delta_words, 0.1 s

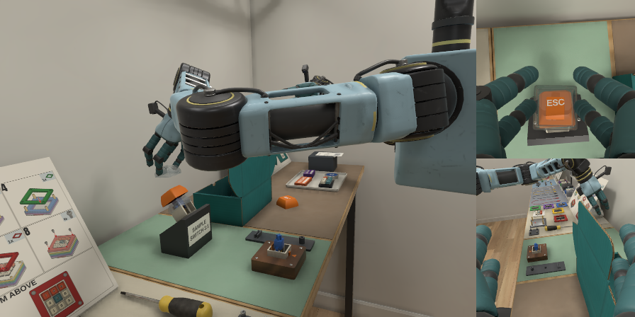R 186 26 1046, -52 13 -84, -84 8 53, 112, tips 19 -66 131, 19 66 131, -19 66 131, -19 -66 131. L -195 166 775, -43 87 26, 51 0 86, 30, tips 19 23 131, 19 -23 131, -19 -27 132, -19 27 132. Base. Camera 378, -1 21 98, 100 5 0

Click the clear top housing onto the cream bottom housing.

R right 0 tipaway 0 L right 49 down 1 near 40 tipnear 2 ccw 19 tipright 3 open 1t500500500i500500500m500518494r500482494
